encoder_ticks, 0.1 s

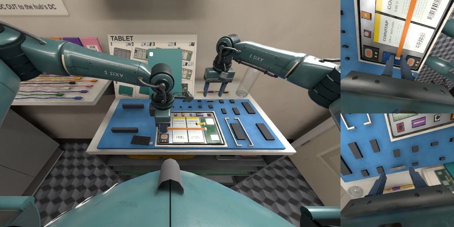R joints 93 33 -89 73 -89 93 40, 564 -206 60, 0 -1 -100, 0 100 -1, 62. L joints 107 19 -107 108 -78 75 -4, 384 23 31, 1 1 -100, -100 0 -1, 19. Torso joints 259. Base. Head 0 46. Camera 110 0 388, 70 0 -72, 0 -100 0
3111,2423,1031,2875,1041,3110,2498,62,3264,2259,829,3275,1156,2898,1998,19,259,0,0,2048,2048,2569

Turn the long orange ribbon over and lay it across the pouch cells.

3111,2423,1031,2875,1041,3110,2498,62,3264,2259,829,3275,1156,2897,1997,27,259,0,0,2048,2048,2568
